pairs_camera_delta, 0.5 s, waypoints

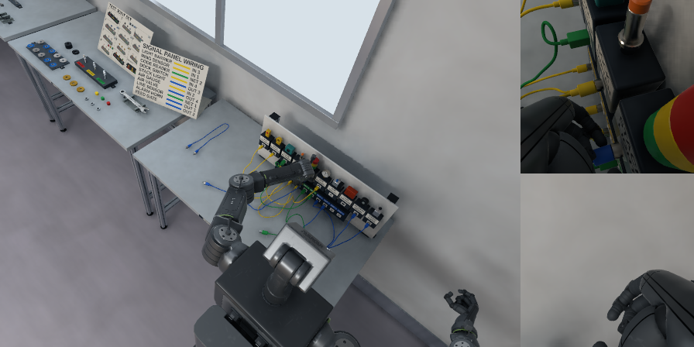R 617 374 1078, -26 -61 75, 96 -12 24, 14, tips 14 21 90, 14 58 92, 5 36 63, -9 34 55, -18 33 50. L 218 32 1579, 59 39 71, 74 8 -67, 13, tips 14 -21 91, 14 -58 91, 6 -36 61, -8 -34 53, -18 -33 49. Base. Camera 1390, 13 -60 -79

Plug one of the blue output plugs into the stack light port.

R: position x=+0 y=+0 z=+0 grip=+1 thumb thumb_x=+0 thumb_y=-1 thumb_z=+0 index index_x=+0 index_y=+0 index_z=+0 middle middle_x=+0 middle_y=+0 middle_z=+0 ring ring_x=+0 ring_y=+0 ring_z=-1 little little_x=+0 little_y=+0 little_z=+0 | L: position x=-7 y=-4 z=-7 rotation rx=-0.1 ry=+0.0 rz=+0.1 grip=+1 thumb thumb_x=+0 thumb_y=+0 thumb_z=+0 index index_x=+0 index_y=-1 index_z=+0 middle middle_x=-1 middle_y=-1 middle_z=+3 ring ring_x=+0 ring_y=+1 ring_z=+3 little little_x=+0 little_y=+0 little_z=+0 | base forward=+0 left=+0 turn_left=+0.0
